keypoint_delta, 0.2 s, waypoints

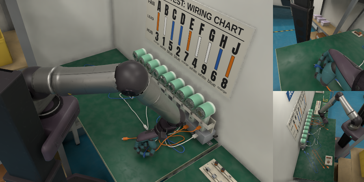R 42 885 589, -6 94 -34, -94 7 34, 0, tips 17 34 107, 19 52 110, 6 45 62, -10 43 56, -22 42 50. Base. Camera 901, 1 66 75, 100 -1 0

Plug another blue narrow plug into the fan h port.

R496516497492499500493499503t502517489i504482484m500500500r500500500l500500500 B500500500
